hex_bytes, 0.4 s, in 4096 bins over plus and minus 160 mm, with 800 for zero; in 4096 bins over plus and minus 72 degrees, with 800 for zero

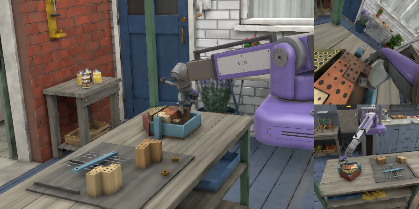R 98 595 1950, -9 99 6, 46 -1 89, 45, tips 15 17 122, 24 78 123, 7 77 123, -9 30 73, -18 31 63. Base. Camera 674, -1 28 96, 100 5 0

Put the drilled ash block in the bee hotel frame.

8228036C28008008008837FF8128028007F18008008008007FE802816801809828800800800
